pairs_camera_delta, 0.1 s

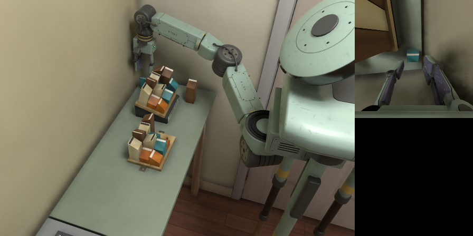R -144 -222 1415, -9 70 71, -92 -33 21, 47. Base. Camera 932, 2 -72 -69

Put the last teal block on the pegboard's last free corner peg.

position x=+0 y=+3 z=+3 rotation rx=+0.4 ry=-0.2 rz=+0.2
